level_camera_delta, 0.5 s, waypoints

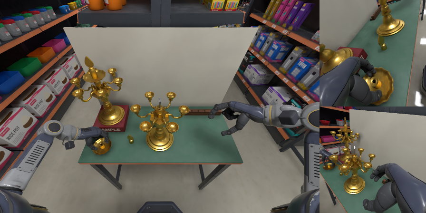R 213 382 270, -53 85 -6, -40 -18 90, 56, tips 15 12 124, 24 82 125, 7 83 126, -10 41 66, -21 39 60. L -314 635 317, 15 98 -15, -71 0 -71, 45, tips 16 -17 124, 24 -77 126, 6 -76 126, -10 -40 65, -22 -39 59. Base. Head 0 47. Camera 672, 0 73 68, 100 0 0

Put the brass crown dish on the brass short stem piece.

R500500500500500500501i500500500r500500499l500500500 L500506500500500500482t499493500i500512500m500512500r500500500l500500500
